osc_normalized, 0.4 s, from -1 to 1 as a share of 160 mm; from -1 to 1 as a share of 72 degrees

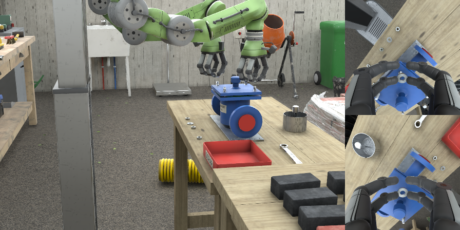R 517 -66 993, 0 1 -100, -79 -61 -1, 12, tips 18 -14 131, 18 14 130, -18 16 132, -18 -16 133. L 404 87 990, 0 0 -100, 76 65 0, 11, tips 18 14 131, 18 -13 130, -18 -16 132, -18 16 132. Base. Camera 1 -1634 1315, 14 95 -26, 99 -14 -1

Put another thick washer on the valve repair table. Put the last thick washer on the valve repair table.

[-0.580, 0.022, 0.004, -0.003, 0.002, -0.245, 0.81, 0.000, 0.000, 0.000, 0.000, 0.000, 0.000, 0.000, -0.009, -0.005, 0.000, 0.005, -0.017, -0.079, 0.479, -0.008, 0.003, 0.001, -0.314, 0.82, 0.000, 0.000, 0.000, 0.000, 0.000, 0.000, 0.000, 0.012, -0.012, 0.000, -0.013, -0.007, 0.000, 0.000, 0.000]
